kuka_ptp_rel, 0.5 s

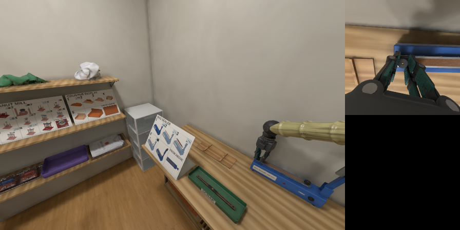R joints 116 21 40 75 125 61 68, 913 -178 106, 3 -2 -100, -55 -83 0, 21. Torso joints 607. Camera 131 46 687, 78 45 -43, 50 -87 0

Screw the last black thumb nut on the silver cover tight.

PTP_REL {A1 -0.60, A2 0.36, A3 1.09, A4 -0.40, A5 -0.70, A6 0.77, A7 -4.49}
GRIP(0.0)
